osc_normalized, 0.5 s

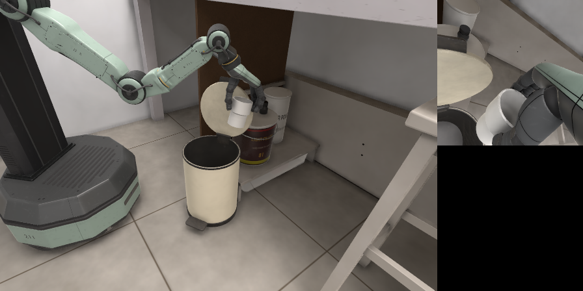R 760 104 557, -10 -9 -99, 88 46 -13, 77, tips 19 11 149, 27 113 152, 5 100 150, -16 104 146. Camera 830 -771 959, -14 82 -55, 98 18 1

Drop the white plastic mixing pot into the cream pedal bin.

[-0.577, -0.054, -0.424, -0.024, 0.306, 0.150, -0.07, 0.000, 0.000, 0.000, 0.000, 0.000, 0.000, 0.000, 0.000, 0.000, 0.000, 0.000, 0.000]
